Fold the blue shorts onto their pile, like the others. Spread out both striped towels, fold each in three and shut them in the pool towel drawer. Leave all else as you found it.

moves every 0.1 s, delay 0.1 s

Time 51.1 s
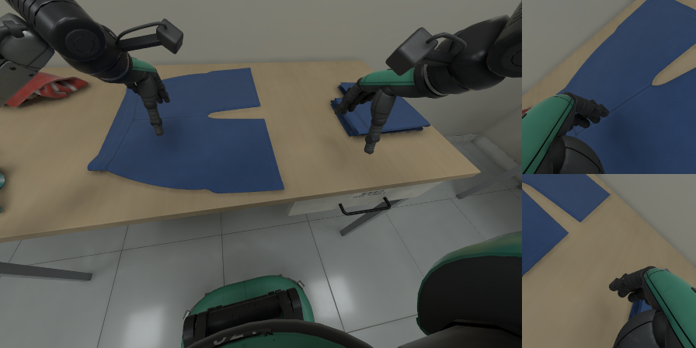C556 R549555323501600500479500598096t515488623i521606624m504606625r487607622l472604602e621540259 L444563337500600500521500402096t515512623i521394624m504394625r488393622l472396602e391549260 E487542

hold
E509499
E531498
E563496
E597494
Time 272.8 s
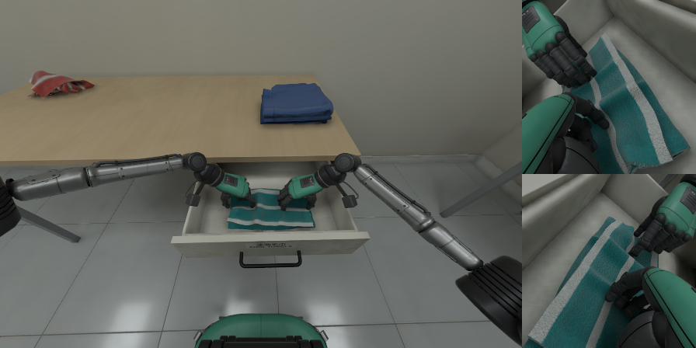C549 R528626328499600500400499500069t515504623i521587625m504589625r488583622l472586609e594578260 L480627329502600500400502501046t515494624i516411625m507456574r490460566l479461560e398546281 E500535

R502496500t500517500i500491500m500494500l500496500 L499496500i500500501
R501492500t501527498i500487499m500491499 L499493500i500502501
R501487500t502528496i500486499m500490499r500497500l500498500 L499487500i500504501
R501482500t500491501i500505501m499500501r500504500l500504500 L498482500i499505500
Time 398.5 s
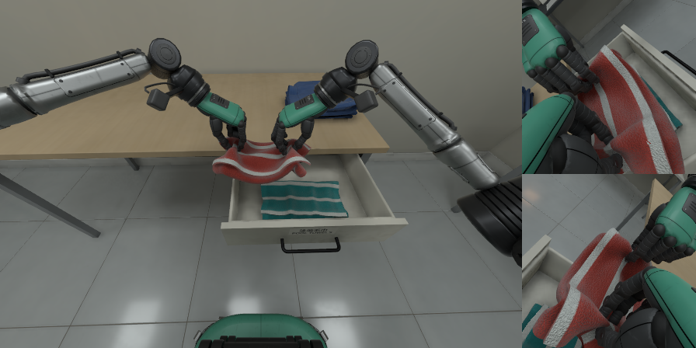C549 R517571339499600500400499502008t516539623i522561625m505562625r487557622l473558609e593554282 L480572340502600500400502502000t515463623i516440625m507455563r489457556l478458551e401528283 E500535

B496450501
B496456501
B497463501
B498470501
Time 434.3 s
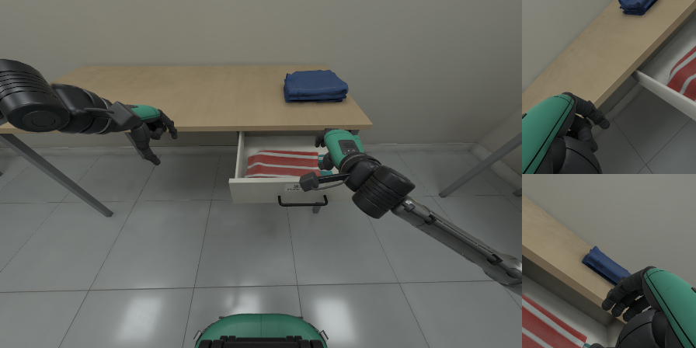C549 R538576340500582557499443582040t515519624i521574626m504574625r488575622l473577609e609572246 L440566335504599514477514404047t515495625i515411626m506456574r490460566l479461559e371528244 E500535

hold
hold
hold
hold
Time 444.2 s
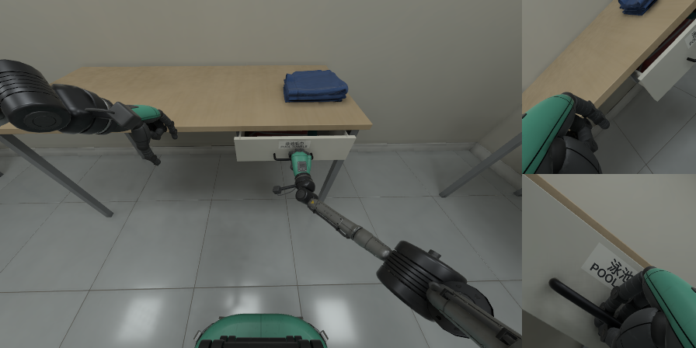C549 R533627392498553585499415553000t515544622i523548622m504545621r487552619l473554608e566586269 L440566335504599514477514404047t515495625i515411626m506456574r490460566l479461559e371528244 E500535

hold
hold
R498494505 B502500500
R498494502 B505500500
R498494499r501500500 B507500500
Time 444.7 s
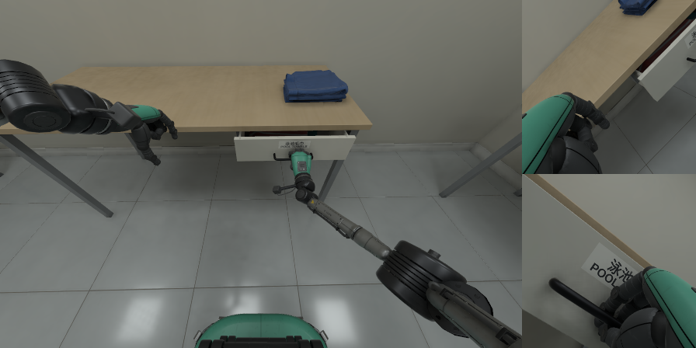C549 R533627391498553585499415553000t515544622i523548622m504545621r487552619l473554608e567587268 L439566335504599514477514404047t515495625i515411626m506456574r490460566l479461559e371528245 E500535

R498494498 B509500500
R499493496 B511500500
R499493494 B513500500
R499493493 B514500500
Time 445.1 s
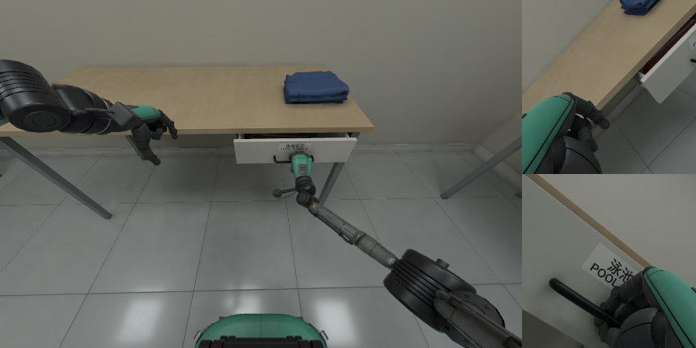C549 R532627387498553585499415553000t515544622i523548622m504545621r488552619l473554608e569588265 L439566335504599514477514404047t515495625i515411626m506456574r490460566l479461559e371528244 E500535

R499493492 B515500500
R499493491 B515500500
R499493491 B516500500
R499493491 B516500500
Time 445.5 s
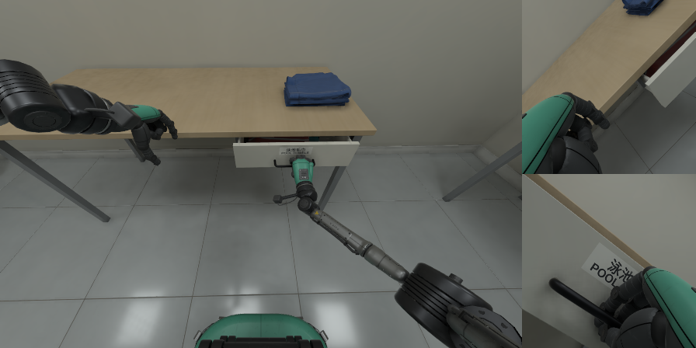C549 R532627381498553585499415553000t515544622i523548622m504545621r488552619l473554608e573590259 L439566335504599514477514404047t515495625i515411626m506456574r490460566l479461559e371528244 E500535

R499493491 B516500500
R499493492 B515500500
R499493493 B513500500
R499493495 B512500500
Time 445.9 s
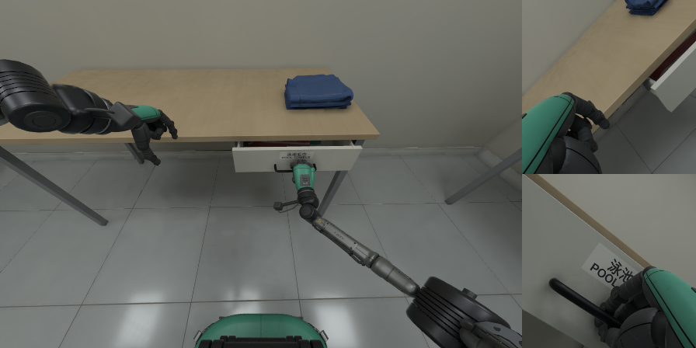C549 R532627374498553585499415553000t515544622i523548622m504545621r488552619l473554608e577592254 L439566335504599514477514404047t515495625i515411626m506456574r490460566l479461559e371528244 E500535

R499493496 B511500500
R499493498 B509500500
R499493501 B506500501
R499493503 B504500501
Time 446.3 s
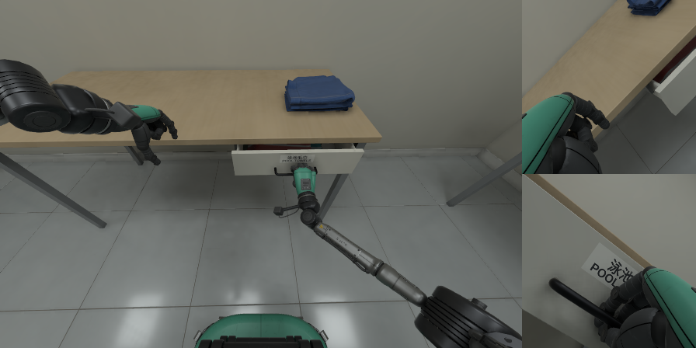C549 R532627370498553585499415553000t515544622i523548622m504545621r488552619l473554608e579593250 L439566335504599514477514404047t515495625i515411626m506456574r490460566l479461559e371528244 E500535

R499493504
hold
hold
R499499503500500500500
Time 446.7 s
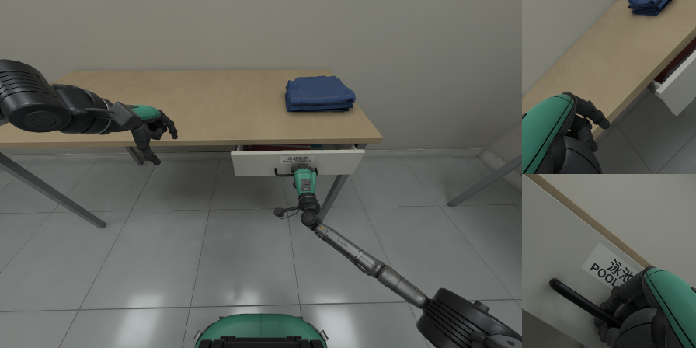C549 R532627369498553585499415553000t514544621i523548622m504545621r488552619l473554608e579593250 L439566335504599514477514404047t515495625i515411626m506456574r490460566l479461559e371528244 E500535

R499499506
R499498511m501497499
R499498515
R499498519
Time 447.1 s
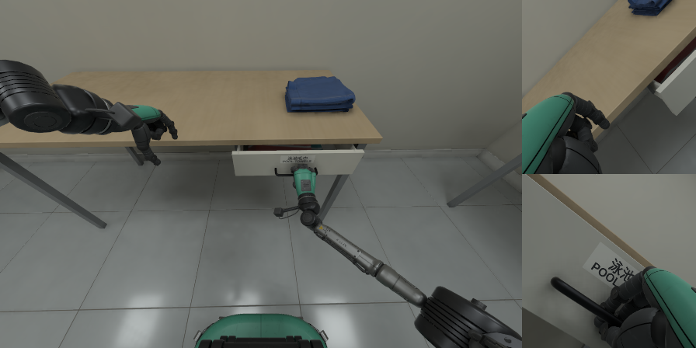C549 R532627371498552585499415552000t515545621i523548622m504545622r488552619l473554608e578593252 L439566335504599514477514404047t515495625i515411626m506456574r490460566l479461559e371528245 E500535

R499498521
R499498520
R499498519
R499498517
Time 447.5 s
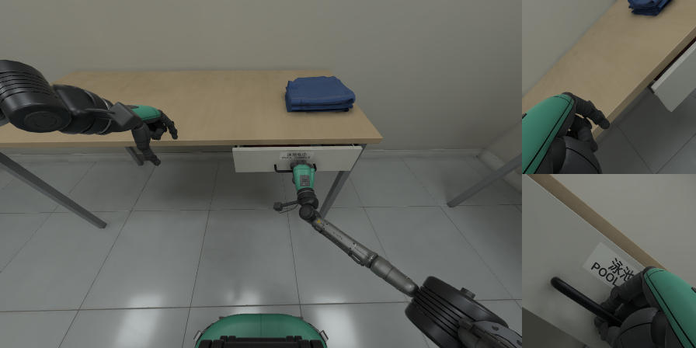C549 R532627376498553585499415553000t515545621i523548622m505545622r488552619l473554608e576592256 L440566335504599514477514404047t515495625i515411626m506456574r490460566l479461559e371528245 E500535

R499498515
hold
hold
hold
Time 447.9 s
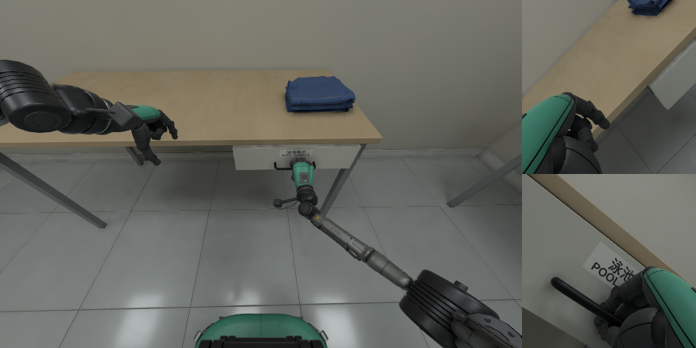C549 R532627378498553585499415553000t515545621i523548622m505545622r488552619l473554608e574591257 L440566335504599514477514404047t515495625i515411626m506456574r490460566l479461559e371528245 E500535

R499498511
R499498514
R499498513
hold
hold
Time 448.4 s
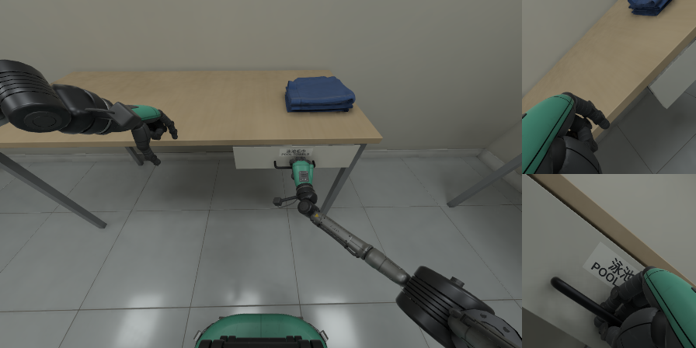C549 R532627380498553585499415553000t515545621i523548622m505545622r488552619l473554608e573591259 L440566335504599514477514404047t515495625i515411626m506456574r490460566l479461559e371528245 E500535

hold
R499498511
R499498513
R499498512
hold
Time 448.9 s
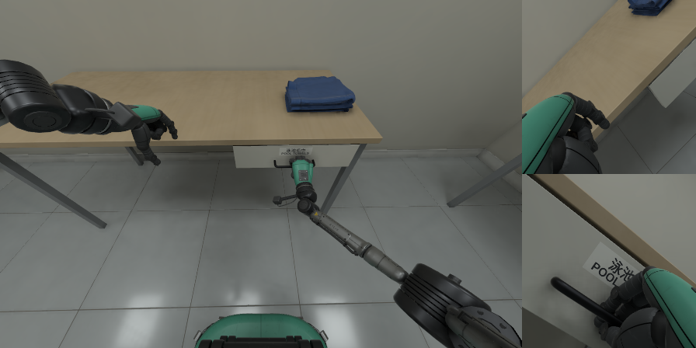C549 R532627382498553585499415553000t515545621i523548622m505545622r488552619l473554608e572590261 L440566335504599514477514404047t515495625i515411626m506456574r490460566l479461559e371528245 E500535

hold
hold
R499498511
R499498514
hold
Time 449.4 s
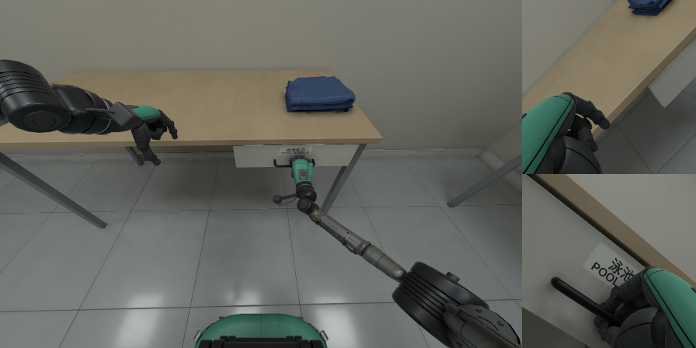C549 R532627382498553585499415553000t515545621i523548622m505545622r488552619l473554608e572590261 L439566335504599514477514404047t515495625i515411626m506456574r490460566l479461559e371528245 E500535

hold
hold
R499498513
R499498516
Rt505527485
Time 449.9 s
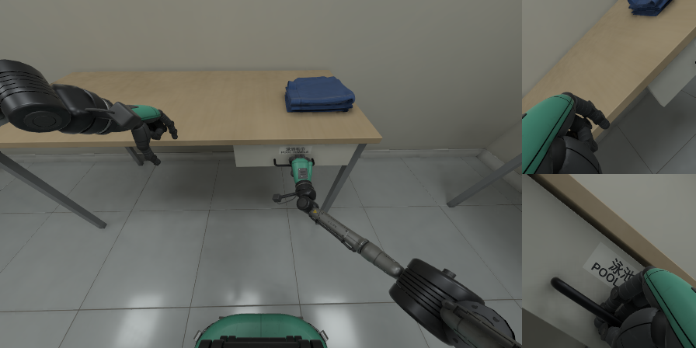C549 R532627384498552585499415552000t515545621i523547622m505544621r489551619l473554608e571590263 L440566335504599514477514404047t515495625i515411626m506456574r490460566l479461559e371528245 E500535

hold
hold
R500498509t504525488i497493497m500500499r499502501l499501500
R500499504t502513495i497500500m500506501r499504502l499503501
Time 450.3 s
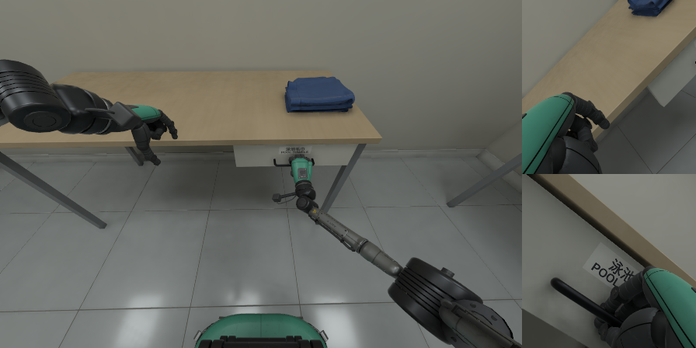C549 R532627384498552585499415552000t515545621i523548622m505544621r488551619l473554608e571590262 L440566335504599514477514404047t515495625i515411626m506456574r490460566l479461559e371528245 E500535

R500498499t501497502i498506503m500510503r499506502l499505501
R501497496t501491503i499508503m500510503r500506502l500505501
R501497496t501489502i500509502m500512503r500506501l500505500
R501499497t501492501i500506501m499512503r500502501l500502500
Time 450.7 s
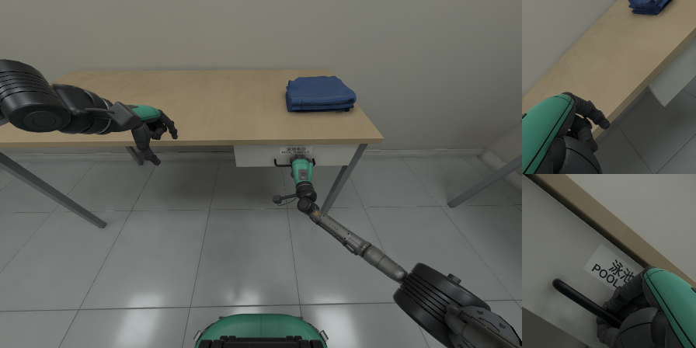C549 R532627381498553585499415553002t515537624i521555625m505553623r488558621l473560609e573591259 L440566335504599514477514404047t515495625i515411626m506456574r490460566l479461559e371528244 E500535

R500500497t500494500i500508501m499514503r500504500l500504500
R500499498t500498500m499512502r500502500
R501499499t500497500i500505500m500512501r500504500l500505500
R501499499t500497500m500509501r500503500
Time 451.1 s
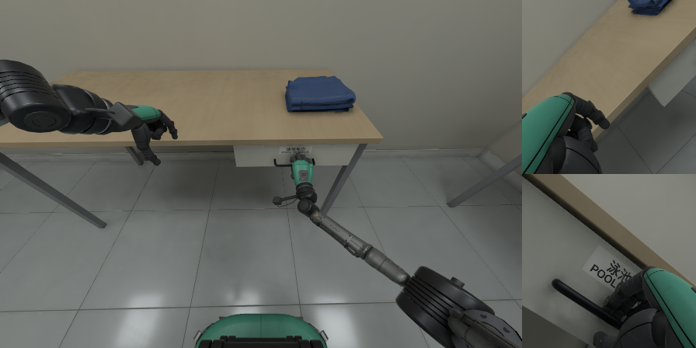C549 R532627380498553585499415553016t515532624i521563625m504564625r488562622l473564609e574591258 L440566335504599514477514404047t515495625i515411626m506456574r490460566l479461559e371528244 E500535

Rt500496500i500503500m500510501r500504500l500504500
R500499500t500496500i500503500m500508501r500504500l500503500
R500499499t500496500i500503500m500508501r500504500l500504500
Rt500496500i500503500m500508501r500504500l500504500
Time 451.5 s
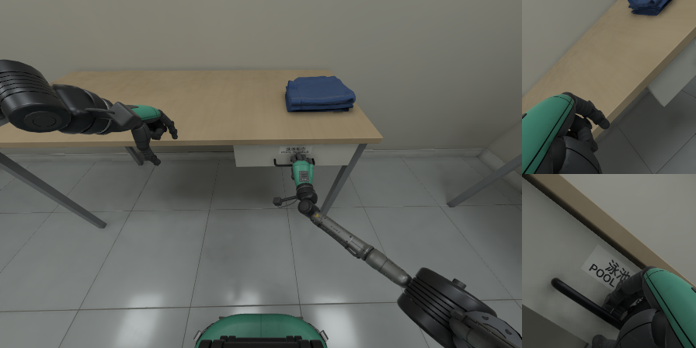C549 R532627379498553585499415553026t515528624i521566625m504571625r488567622l473569609e574591258 L440566335504599514477514404047t515495625i515411626m506456574r490460566l479461559e371528244 E500535

R500498500t500496500i500504500m500508501r500504500l500504500
R500498499t500496500i500504500r500504500l500503500
R500499498t500496500i500504500m500508501r500504500l500503500
R500499498t500496500i500503500m500508501r500503500l500504500
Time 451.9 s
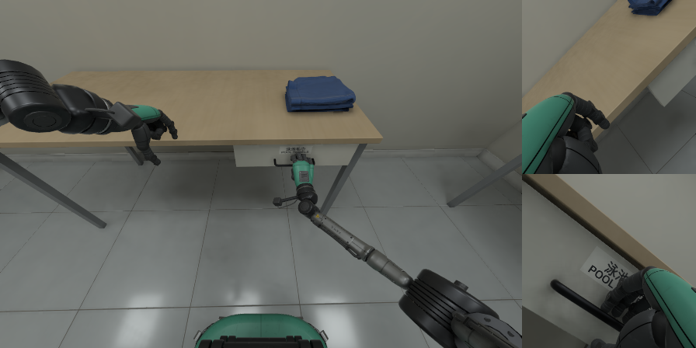C549 R532626378498553585499415553034t515524624i521570625m504575625r488571622l473573609e574591257 L440566335504599514477514404047t515495625i515411626m506456574r490460566l479461559e371528244 E500535

R501497495t500496500i500503500m500507501r500503500
R501495491t500496500i500504500m500506500r500503500l500504500
R501492485t500497500m500501500r500503500
R501489481t500496500i500504500m500498499r500504500l500504500
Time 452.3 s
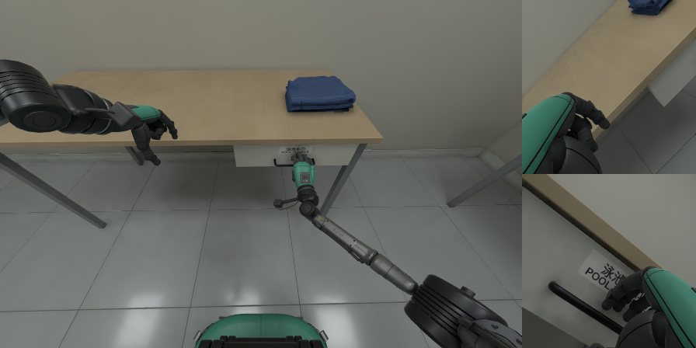C549 R532624375498553585499415553045t515518624i521575625m504582626r488576622l473578609e577592253 L440566335504599514477514404047t515495625i515411626m506456574r490460566l479461559e371528244 E500535

R501487480m500496500
R502487481t500496500i500504500m500499500r500504500l500504500 Lt500502500i500498500
R502487482499500500500t500496500i500504500m500501500r500504500l499503500
R502487482498500500500 Lt500503500i500497500
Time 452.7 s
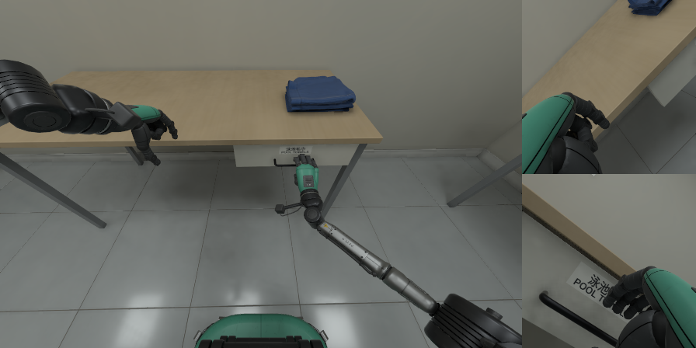C549 R533619366498554584499416554051t515514624i521580625m504580625r487580622l473582609e583593246 L440566335504599514477514404049t515497625i515410626m506456574r490460566l479461559e371528244 E500535

R504485483497500500500t500496500i500504500m500504500r500504500l500504500
R505485483496500500500t500498500i500502500m500502500r500502500l500502500 Lt500503500i500497500
R505484484494500500500t500495500i500505500m500505500r500505500l500504500
R505483484493500500500t501498500i500502500m500502500r500502500l500502500 Lt500503500i500497500
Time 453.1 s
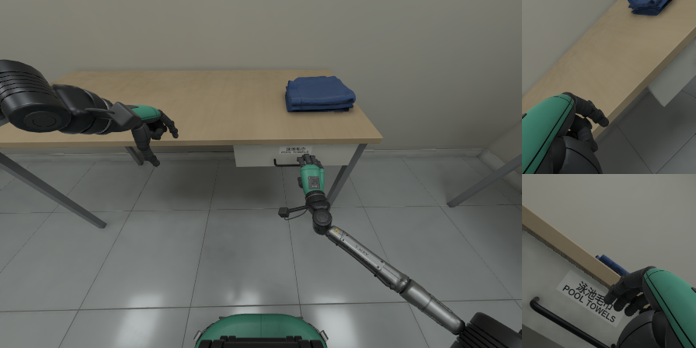C549 R535614360498558581499419558057t514511624i521583625m504583625r487583622l473585609e587592241 L440566335504599514477514404053t515499625i515407626m506456574r490460566l479461559e371528244 E500535

R506482484493500500500t501494500i500505500m500506500r500505500l501503500
R505483485492500500500t500498500i500501500m500502500r500501500l500502500 Lt500503500i500498500
R505483486492500499500t500494500i500506500m500506500r500506500l500505498e520485500
R505482487493500499500t500498500i500502500m500501500r500502500l500502499 Lt500503500i500498500
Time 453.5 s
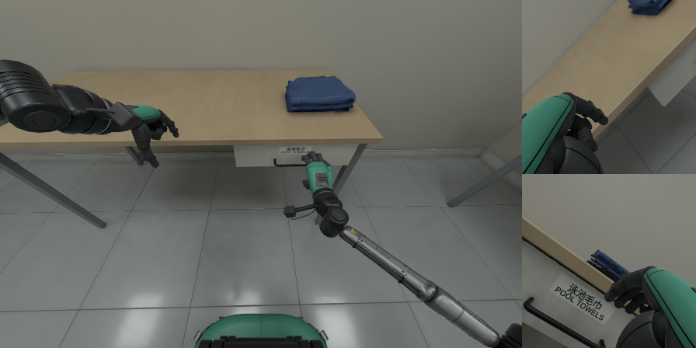C549 R537606352499568573499427568067t515506624i521588625m504588625r487588622l473590609e597586238 L440566335504599514477514404058t515503625i515404626m506456574r490460566l479461559e371528244 E500535

R505482488493500500500t500493500i500506500m500506500r500506500l500506498 Li500498500
R505481488493500500500t500498500i500502500m500502500r500502500l499504499 Lt500502500i500497500
R505479488492500500500t500494500i500506500m500506500r500506500l499507497
R505478489492500500500t500498500i500502500m500502500r500502500l499503499 Lt500502500i500498500
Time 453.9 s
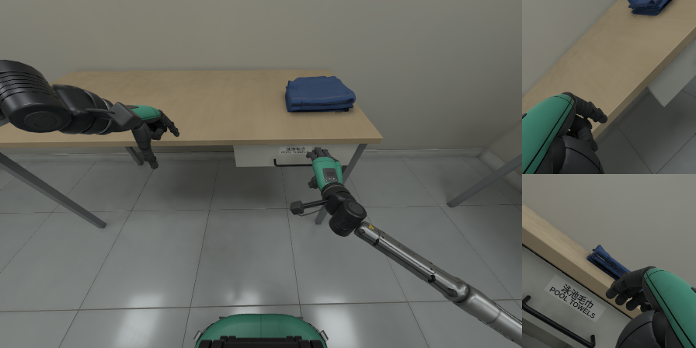C549 R539599347499575566499434575078t515501624i521593626m504593625r487594622l473594607e604580238 L440566335504599514477514404063t515506625i515400625m506456574r490460566l479461559e371528244 E500535

R505477489492499500500t500494500i500506500m500506500r500506500l500506497
R505477489492499499500t500498500i500502500m500502500r500502500l500502499 Lt500503499i500497499
R505478490492500499500t500494500i500505500m500506500r500506500l500504498 Li500497499
R504480491492500500500t500497500i500502500m500503500r500503500l499504498 Lt500503499i500496499
